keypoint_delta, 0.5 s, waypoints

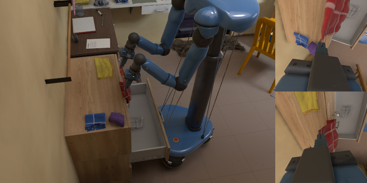R -99 1142 1419, -36 93 -6, 92 37 16, 1. L -61 1152 1206, -36 93 -6, 91 37 17, 2. Base. Camera 2124, 1 71 71, 100 -1 0

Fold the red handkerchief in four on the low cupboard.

R439522490518509503528507505 L441523490517504503524510504 B500500500
